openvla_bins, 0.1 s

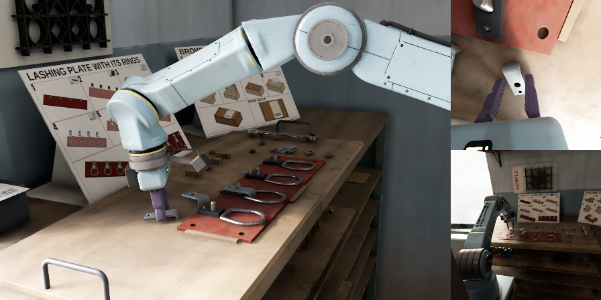R -114 112 887, 16 95 27, 0 27 -96, 36. Base. Camera 1187, -2 -96 -26

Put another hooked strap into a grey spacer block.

128 128 128 128 126 127 0 128 128 128
